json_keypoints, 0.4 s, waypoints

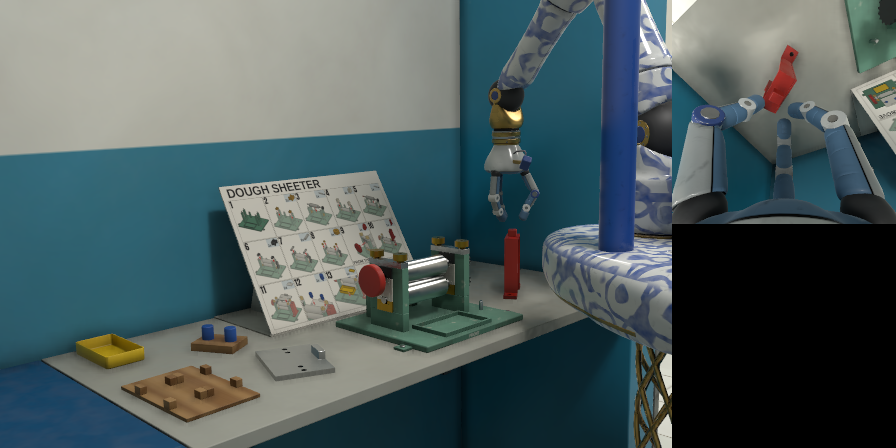R 406 135 173, 0 0 -100, 46 89 0, 25, tips 0 -34 147, 12 7 147, -12 7 147. Base. Camera -1122 774 407, 97 -17 -15, -18 -98 -3
{"arm": {"points": [406.3, 135.8, 292.7, 395.9, 115.5, 172.8, 416.3, 155.1, 172.6], "thumb": [0.0, -33.6, 146.9], "index": [11.9, 7.0, 146.8], "middle": [-11.6, 7.0, 146.8]}, "base": [0.0, 0.0, 0.000]}

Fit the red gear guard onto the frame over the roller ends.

{"arm": {"points": [405.5, 135.4, 272.3, 395.2, 115.2, 152.4, 415.3, 154.5, 152.2], "thumb": [0.0, -33.7, 146.8], "index": [12.5, 7.3, 146.6], "middle": [-11.3, 6.8, 146.7]}, "base": [0.0, 0.1, 0.000]}
